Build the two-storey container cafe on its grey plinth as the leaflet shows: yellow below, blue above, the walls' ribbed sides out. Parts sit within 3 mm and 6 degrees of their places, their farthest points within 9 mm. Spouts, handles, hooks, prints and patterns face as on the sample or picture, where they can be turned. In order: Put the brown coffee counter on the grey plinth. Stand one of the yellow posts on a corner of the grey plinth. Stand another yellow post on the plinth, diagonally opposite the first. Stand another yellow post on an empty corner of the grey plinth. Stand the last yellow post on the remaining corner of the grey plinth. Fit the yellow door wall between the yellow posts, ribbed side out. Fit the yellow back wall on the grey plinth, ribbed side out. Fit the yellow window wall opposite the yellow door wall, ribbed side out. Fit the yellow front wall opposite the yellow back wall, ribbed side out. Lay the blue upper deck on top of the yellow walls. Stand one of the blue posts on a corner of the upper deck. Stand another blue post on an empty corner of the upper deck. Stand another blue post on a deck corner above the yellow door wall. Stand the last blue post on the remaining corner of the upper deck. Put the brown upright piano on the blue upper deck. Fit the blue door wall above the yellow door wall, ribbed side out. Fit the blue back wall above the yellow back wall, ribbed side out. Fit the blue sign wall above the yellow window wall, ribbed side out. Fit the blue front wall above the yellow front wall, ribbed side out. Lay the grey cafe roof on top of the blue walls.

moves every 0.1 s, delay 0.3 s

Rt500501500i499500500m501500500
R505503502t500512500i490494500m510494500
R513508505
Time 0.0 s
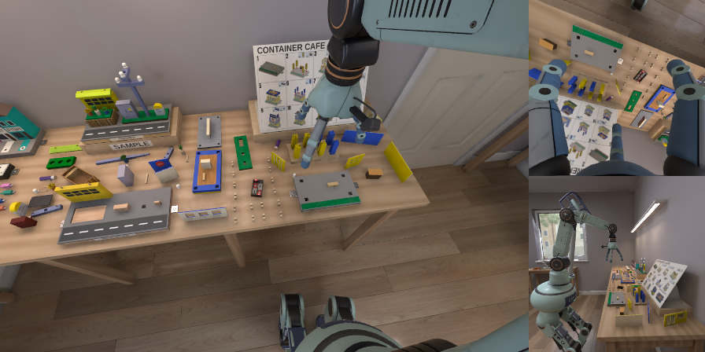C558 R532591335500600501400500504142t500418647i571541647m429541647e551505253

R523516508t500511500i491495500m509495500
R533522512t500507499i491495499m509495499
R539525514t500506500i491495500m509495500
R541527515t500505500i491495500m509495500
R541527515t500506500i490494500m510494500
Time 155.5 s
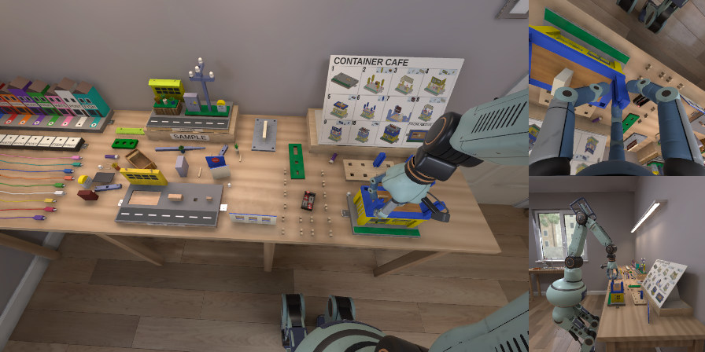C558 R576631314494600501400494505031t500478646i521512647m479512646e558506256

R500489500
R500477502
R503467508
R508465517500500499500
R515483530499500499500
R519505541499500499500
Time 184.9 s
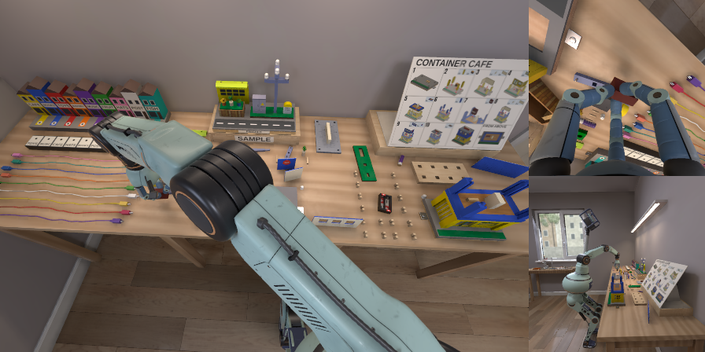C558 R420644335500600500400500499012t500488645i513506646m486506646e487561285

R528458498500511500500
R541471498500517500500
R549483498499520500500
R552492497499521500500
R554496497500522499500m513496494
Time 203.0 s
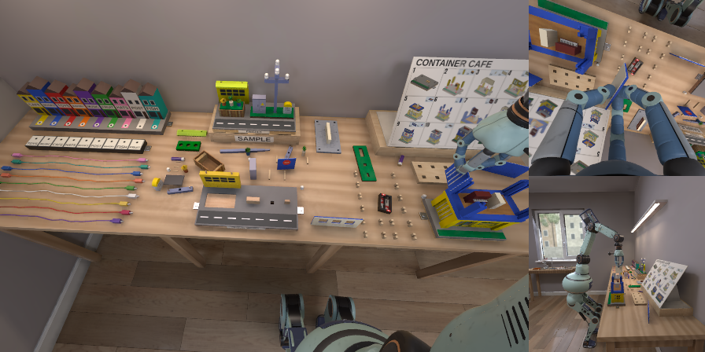C558 R627606324502600499402502519001t500489647i506504646m494504646e571511264

R508507498499497499500
hold
hold
hold
hold
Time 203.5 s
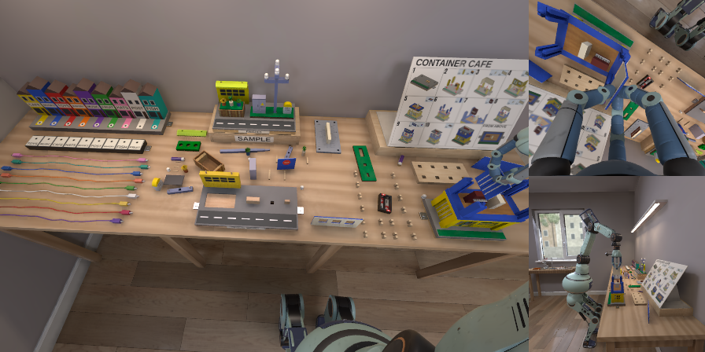C558 R638608321503600499400503506001t500489647i506504646m494504646e577513266

R500502498504500500500
R500504496507500500500
R500504496508500499500
R500504497507500499500
R500503498505500499500
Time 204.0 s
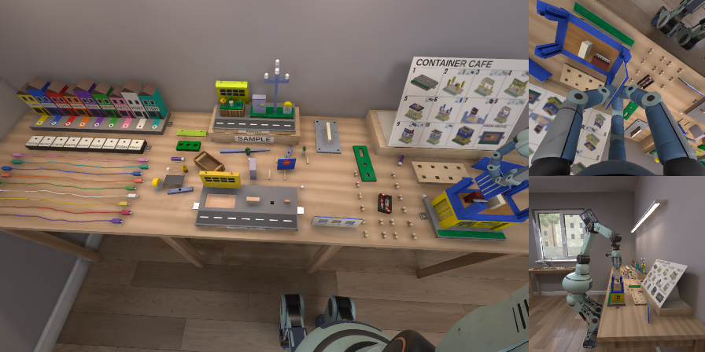C558 R638608320503600504400503506001t500489647i506504646m494504646e576512264

R500503499
R500504500
R500505500
R500505500
R500504500
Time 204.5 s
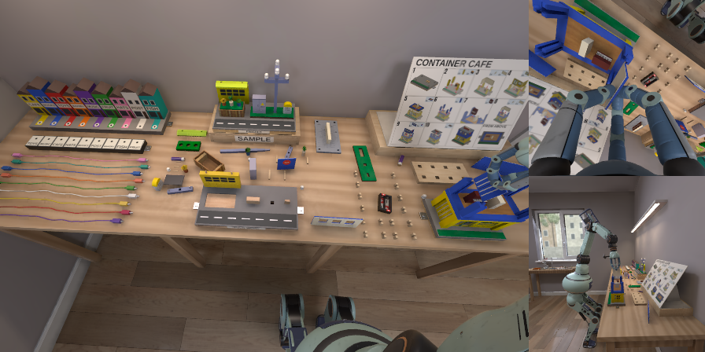C558 R638610319505599512400504506001t500489647i506504646m494504646e574511262

R500503499
R500503499
R500503500
R500503501499500500500
R500503501
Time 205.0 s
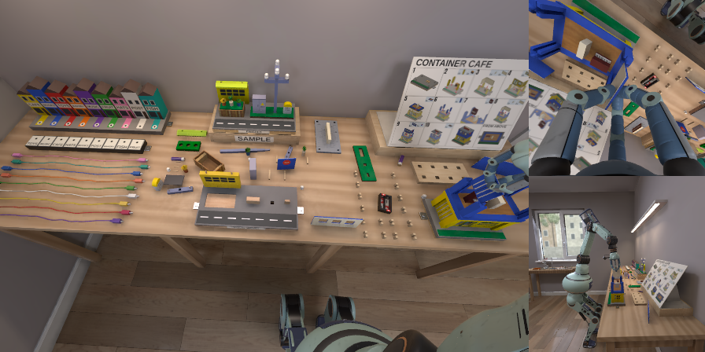C558 R638613319505599512400504506001t500489647i506504646m494504646e575511262

R500503501499500500500
R500502501
hold
hold
hold
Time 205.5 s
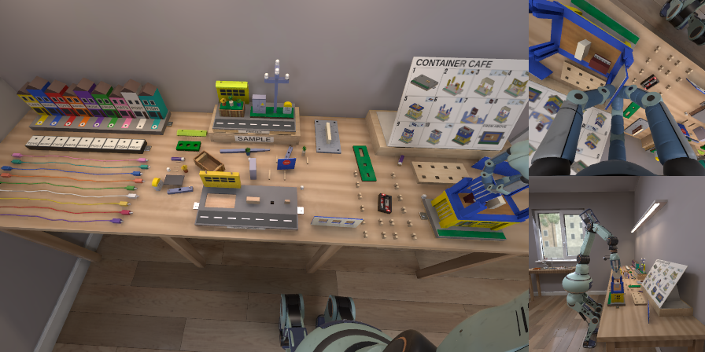C558 R638614319505599510400504506001t500489647i506504646m494504646e576512263

R500510502496500501500
R501519504493500501500
R501521504494500500500
R500518502497500500500
R499516500498501500500
R500514500
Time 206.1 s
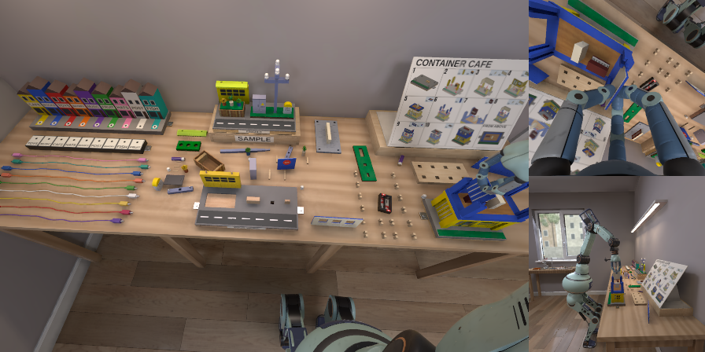C558 R638619320504600504400503506001t500489647i506504646m494504646e579515268

R500511501
R500508500
R500506500
R500506500
hold
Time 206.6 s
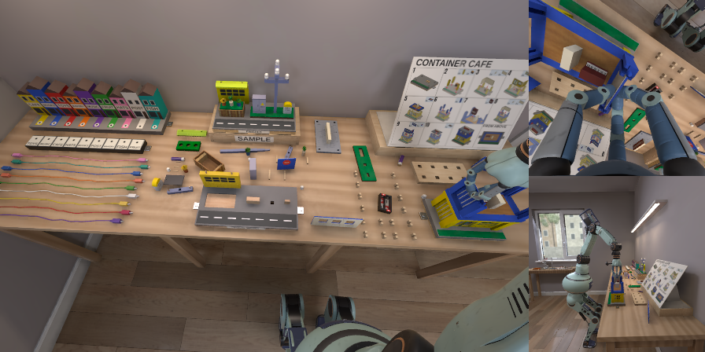C558 R638628321504600501400504507001t500489647i506504646m494504646e581518271

Rt500510495
R500502500
hold
Rt500508497i492494495m508494495
Rt500503499i497498498m503498498
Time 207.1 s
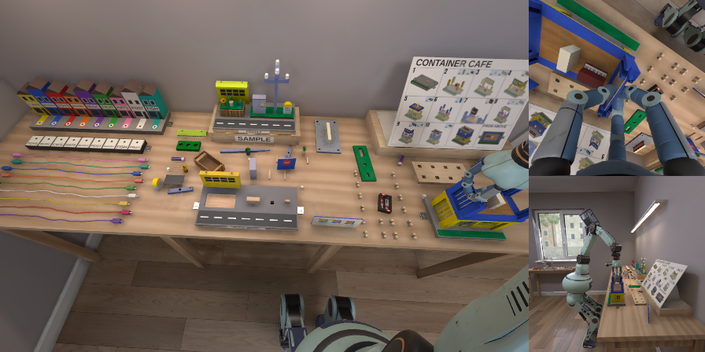C558 R638629321504600501400504507001t500489647i506504646m494505646e582518271

Rt500499500i501501500m499501500
Rt500497499i503502500m497502500
Rt500495499i504502500m496502500
hold
Rt500498500i504502500m496502500
Ri503501500m496501500
Ri503501500
hold
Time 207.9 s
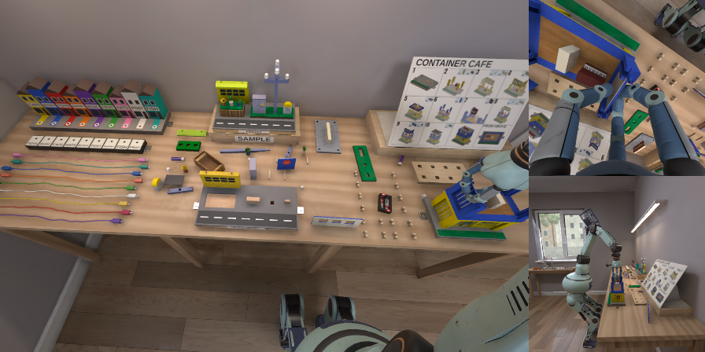C558 R638629321504600501400504507010t500484646i510507646m490507646e582518271

hold
R500489500t500496500i505502500m496502500
R500476500
R500463500
R500456500m498501501
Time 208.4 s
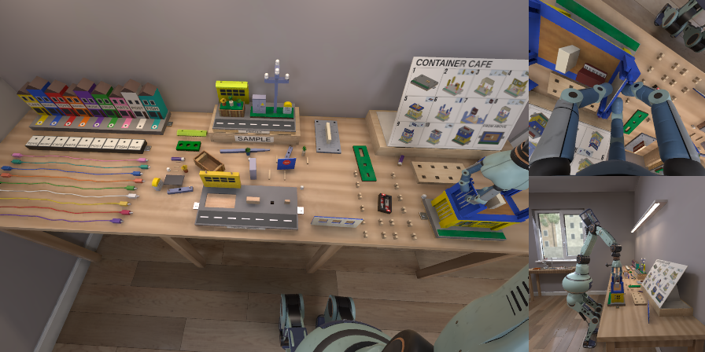C558 R638626321504600501400504507018t500482646i514509646m486509646e581518271

R500462500
R500473500
R501487500
hold
hold
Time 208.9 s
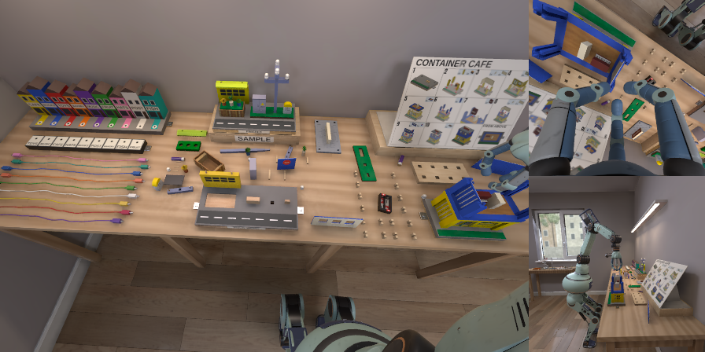C558 R638608321504600501400504507024t500480646i517510646m483510647e576513265

hold
B500499500
B500496500
R500500500 B500491500
B500486500
B500481500
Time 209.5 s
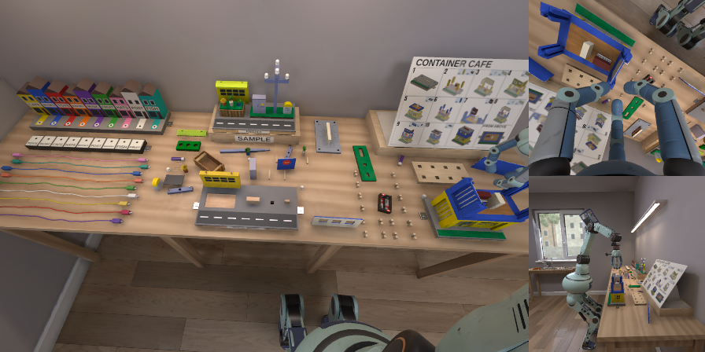C558 R638607321504600501400504507024t500480646i517510646m483510647e576513265

B500477500
B500474500
B500471500
B500468500
B500465500
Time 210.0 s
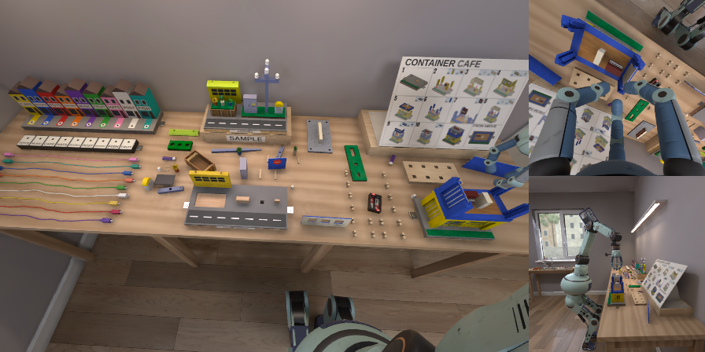C558 R638607321504600501400504507024t500480646i517510646m483510647e574513265

B500464500
B500464500
B500463500
B500463500
B501464500
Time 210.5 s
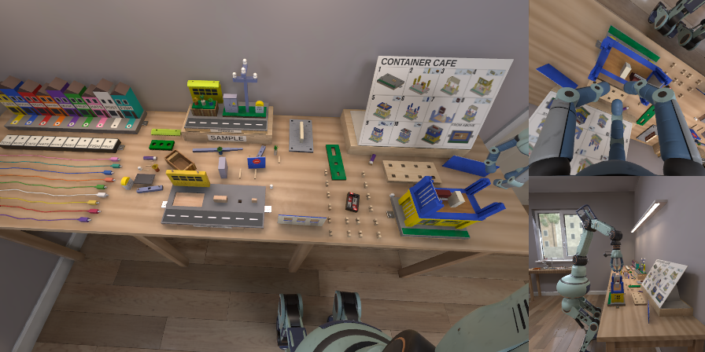C558 R638607321504600501400504507024t500480646i517510646m483510647e576513265

B501466500
B500468500
B500471500
B500475500
B500479500
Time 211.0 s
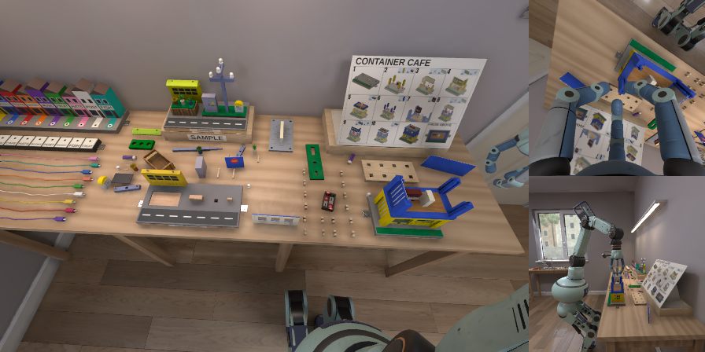C558 R638607320504600501400504507024t500480646i517510646m483510647e576513265

B500483500
B500487500
B500491500
hold
hold
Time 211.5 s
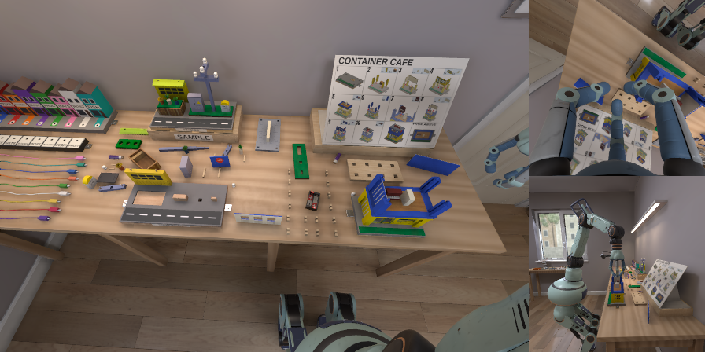C558 R638607321504600501400504507024t500480646i517510646m483510647e576513265

hold
R501504505500506500500
R503509512500514500500
R505514520500522501500
R506517525500528501500
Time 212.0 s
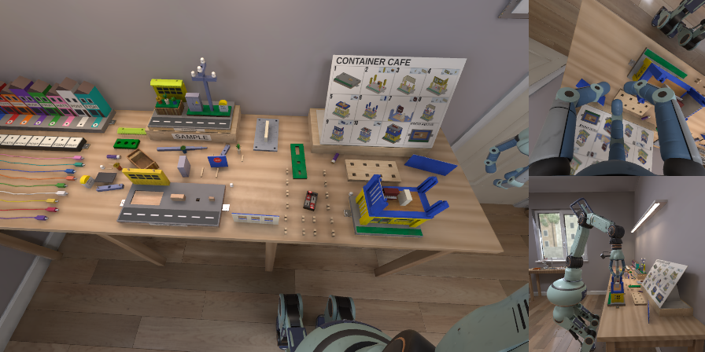C558 R638608321504600501401504511024t500480646i517510646m483510647e577513266

R506520528500531501500
R506520528500532500500
R506519528501533500500
R506519528501533500500
R506520528501533501500
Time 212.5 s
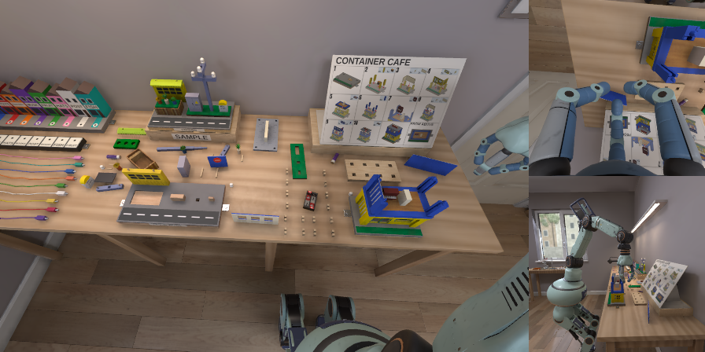C558 R641617335503600499419503559024t500480646i517510646m483510647e584522276

R507521528501533501500
R507520528501532500500
R506520529501532500500
R506520529501533500500
R507521528501533500500
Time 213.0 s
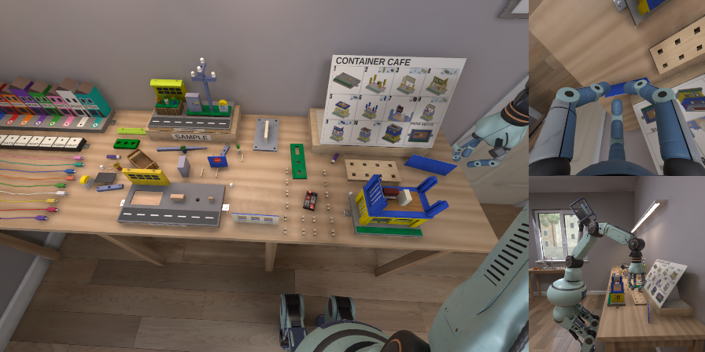C558 R644628350501600499468501595024t500480646i517510646m483510647e592536288

R507523527501532500500
R506525524501529500500
R504524516501518500500
R501520507501508500500
R500511502
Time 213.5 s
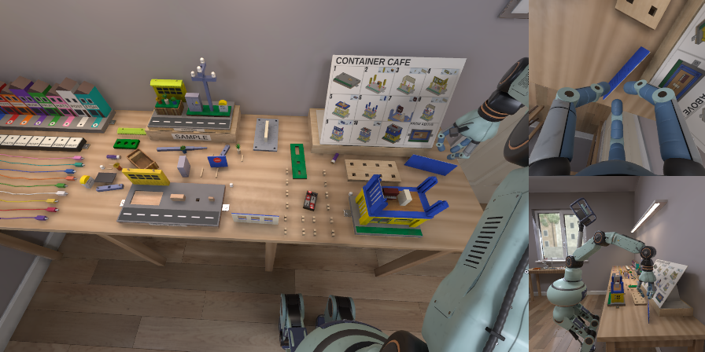C558 R648641366500600500531500595024t500480646i517510646m483510647e598554298

hold
hold
hold
hold
R500507499500501500500
R499514498
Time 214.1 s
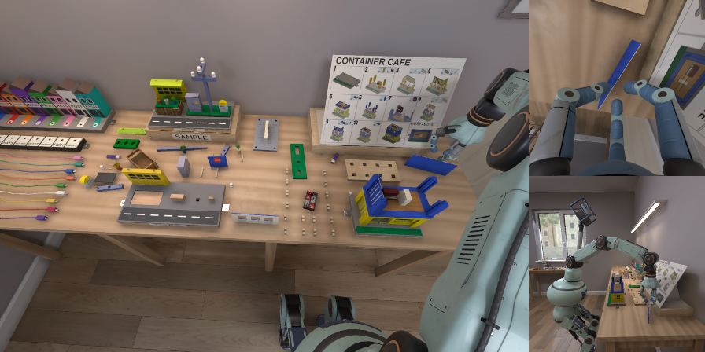C558 R648646367500600500534500594024t500480646i517510646m483510647e599558300

R499516499
R500513500
R500511499
R500509499
R500506500
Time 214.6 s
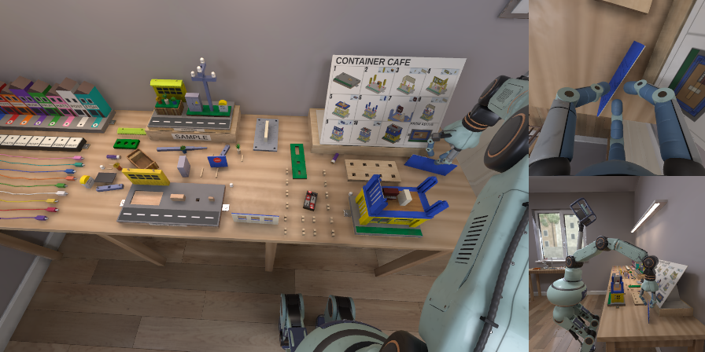C558 R648652367500600500535500594024t500480646i517510646m483510647e599560301

hold
hold
R500500500
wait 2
Rt500504501i496498501m505497500
hold
Rt500505500i496498500
Rt500506500i495497500m505497500
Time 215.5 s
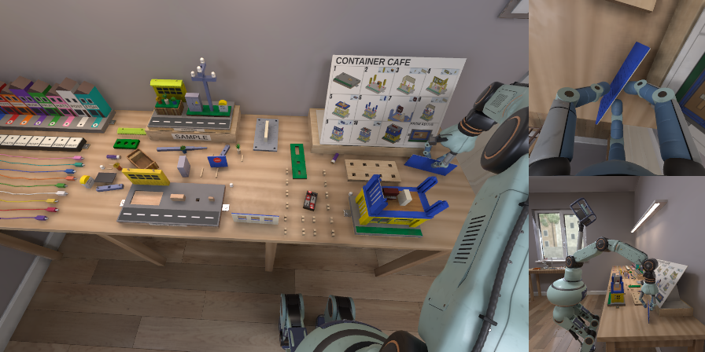C558 R648654366500600500535500594023t500481646i517510646m484510647e599561301

Rt500506500i495497500m505497500
Rt500505500i495497500m505497500
Rt500506499i495497499m505496499
Rt500501499i499499499m506496499
Rt500504498i496497498m504496497
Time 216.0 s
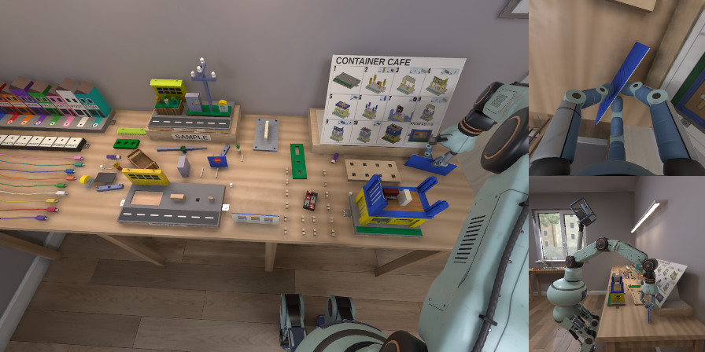C558 R648654366500600500535500594008t500488647i511506647m490506647e599561301

Rt500508496i492494495m508494494
Rt500513494i488492493m510492492
hold
Ri491492494
hold
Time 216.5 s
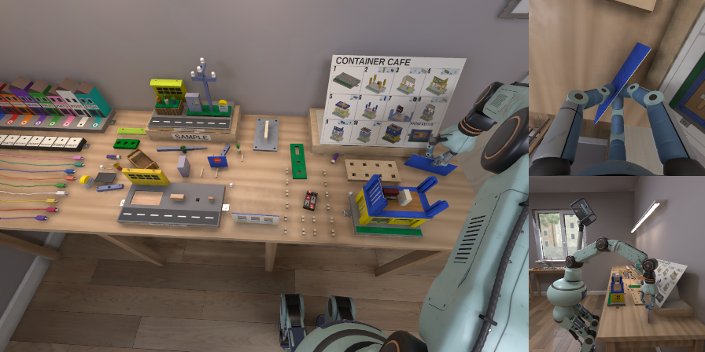C558 R648654366500600500535500594002t500489647i507505646m494505646e599561301

Rt500511494
hold
Ri490493493m510492493
R500496500
R500488500
R500477500
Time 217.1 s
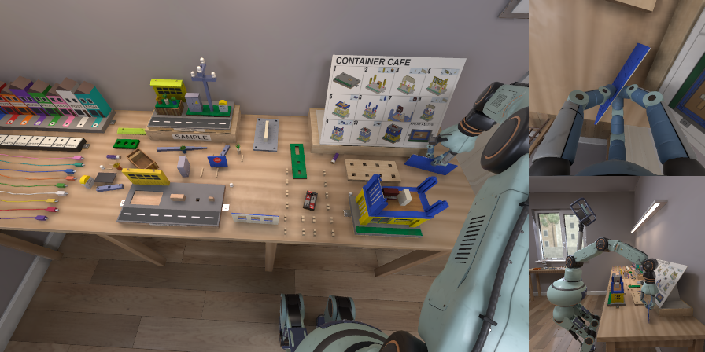C558 R648654366500600500535500594001t500490647i507505646m495505646e599561301

R500465500
R500456500
R500450500
R497448498499504500500
R493449495499511500500
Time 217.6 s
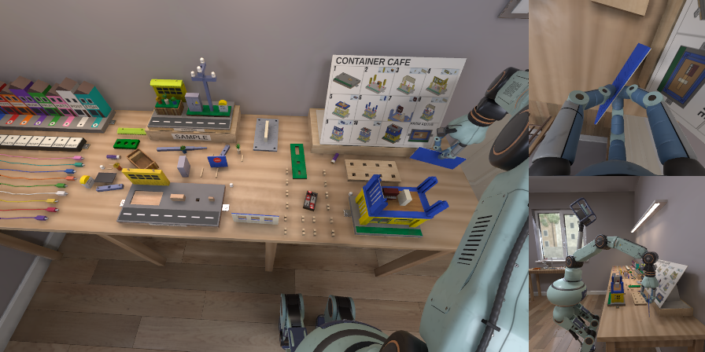C558 R648640366500600501535499594001t500490647i506505646m495505646e598555299

R487454491500520501500
R482467487499529501500
R479477485499534501500
R477484485499535501500
R477489484499535501500
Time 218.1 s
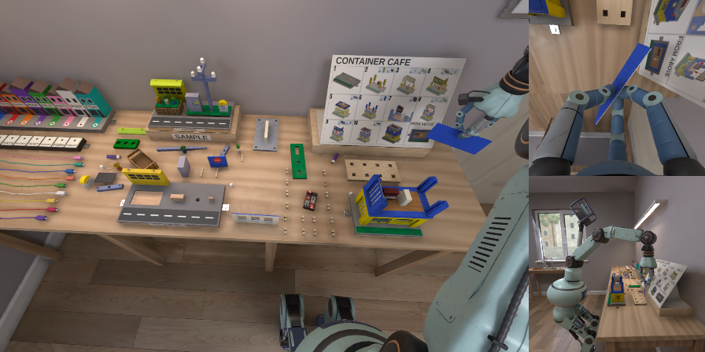C558 R643615363500600500560500580001t500490647i506505646m495505646e592541293

R478492484499536501500
R478493485500535501500
R478493485500535501500
R478493484499536501500
R478494484499535501500
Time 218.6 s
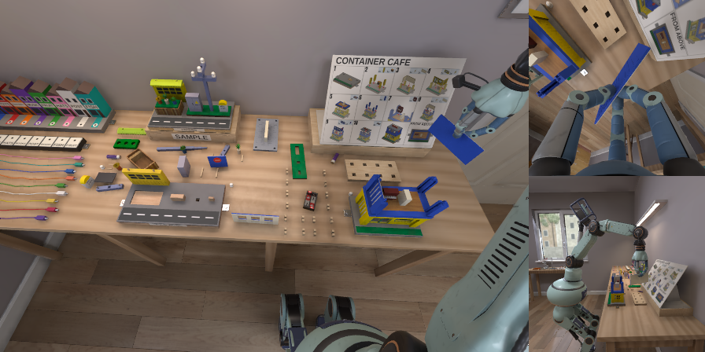C558 R629608353498600501598501519001t500490647i506505646m495505646e583527284

R478494485500534501500
R477493484500535501500
R477493484500536501500
R478493484500536501500
R478493485500535501500
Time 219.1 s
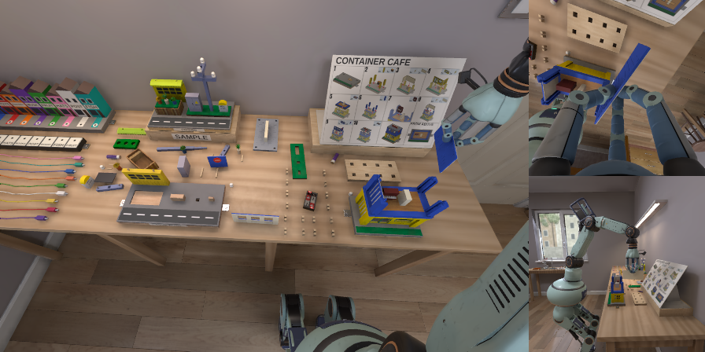C558 R617605345498600502589503454001t500490647i506505646m495505646e574517275

R478493485500535501500
R479494484501535501500
R478494484501535501500
R477498484500535501500
R478505485500534501500
